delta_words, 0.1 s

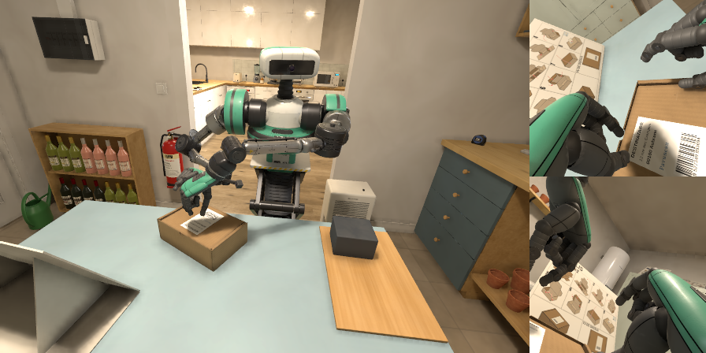R -258 403 697, -54 41 -74, -24 -91 -33, 46, tips 16 0 123, 15 79 125, 7 44 74, -10 40 66, -21 39 59. L -182 403 599, -2 100 -2, 99 2 15, 8, tips 12 -32 125, 16 -65 126, 6 -45 68, -10 -41 61, -22 -40 55. Base. Camera 1341, 2 43 90, 100 -4 0

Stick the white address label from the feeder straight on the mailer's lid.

R left 34 up 11 away 9 tipnear 1 cw 4 close 2t499507501i500506500m500500500r500500500l500500499 L right 44 up 22 near 12 ccw 1 tipleft 3 open 32t503524500i498479500m500500503r500500504l500501504 B500500500
